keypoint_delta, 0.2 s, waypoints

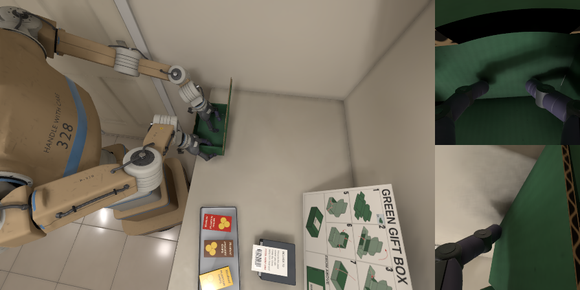R -49 806 331, 69 73 0, -10 10 99, 6, tips 0 -14 146, 0 9 145. L -31 811 474, 43 90 -9, 19 0 98, 41, tips 0 29 146, 0 -29 147. Base. Camera 1670, -4 91 41, 100 4 0

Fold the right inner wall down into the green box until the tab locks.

R504487498485513501489507511t500499500i500501499 L498510501497501498498503507t500500500i500500502 B500500500
